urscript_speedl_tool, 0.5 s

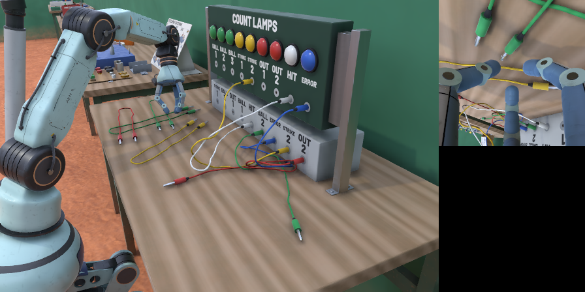R -172 413 1164, 8 90 -43, 95 6 31, 31, tips 0 -24 146, 21 12 146, -21 12 146. Base. Camera 473, -1 43 90, 100 3 0

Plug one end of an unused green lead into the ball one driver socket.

speedl(in_tool([0.026, -0.004, 0.023, 0.02, -0.01, 0.04]), a=5)
rq_move(198)
set_thumb([0.000, 0.000, 0.000])
set_index([0.000, 0.000, 0.000])
set_middle([0.000, 0.000, 0.000])
set_base([0.000, 0.000, 0.000])
